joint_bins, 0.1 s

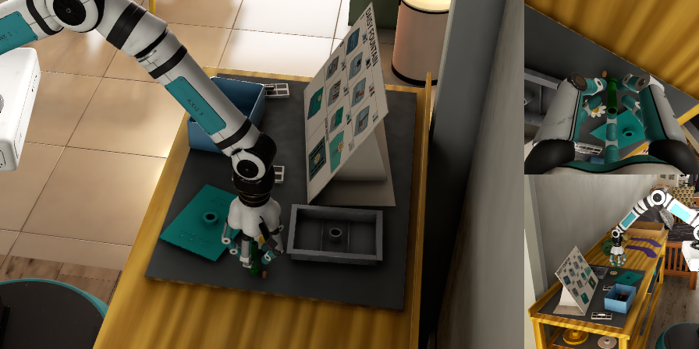R joints 19 50 89 0 41 -161, 622 -196 66, 0 0 -100, -78 62 0, 35, tips 0 -26 147, 24 -8 146, 15 20 146, -15 21 146, -24 -8 146. Torso joints 692. Base. Camera 587 -1390 1338, 3 75 -67, 100 -4 0

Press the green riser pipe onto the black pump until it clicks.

128 128 128 128 128 128 58 128 128 128 128 128 128 128 128 128 128 128 128 128 128 128 128 128 128 128
